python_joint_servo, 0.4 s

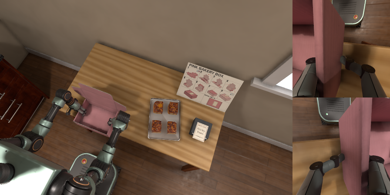R joints 12 -4 80 13 -97 -88, 454 -137 824, -10 30 -95, 1 95 30, 10, tips 0 1 138, 12 28 146, -12 28 145. L joints 10 -7 81 10 -97 -87, 449 126 821, -9 -28 -96, -3 96 -28, 2, tips 0 4 140, 12 -15 146, -12 -15 146. Torso joints 823. Base. Camera 213 -458 2208, 35 14 -93, 38 -93 1
right.servo_j([0.201, -0.077, 1.403, 0.235, -1.699, -1.534])
right.gripper.move(0.010)
right.move_thumb(0.000, 0.001, 0.138)
right.move_index(0.012, 0.028, 0.146)
right.move_middle(-0.012, 0.028, 0.145)
left.servo_j([0.181, -0.114, 1.418, 0.177, -1.689, -1.514])
left.gripper.move(0.002)
left.move_thumb(0.000, 0.004, 0.140)
left.move_index(0.012, -0.015, 0.146)
left.move_middle(-0.012, -0.015, 0.146)
torso.move(0.823)
base.move(0.000, 0.000, 0.000)

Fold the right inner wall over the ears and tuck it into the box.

right.servo_j([0.195, -0.106, 1.426, 0.189, -1.719, -1.523])
right.gripper.move(0.000)
right.move_thumb(0.000, 0.015, 0.130)
right.move_index(0.012, 0.005, 0.140)
right.move_middle(-0.012, 0.005, 0.140)
left.servo_j([0.175, -0.127, 1.454, 0.167, -1.719, -1.503])
left.gripper.move(0.000)
left.move_thumb(0.000, -0.012, 0.131)
left.move_index(0.012, 0.008, 0.136)
left.move_middle(-0.012, 0.007, 0.137)
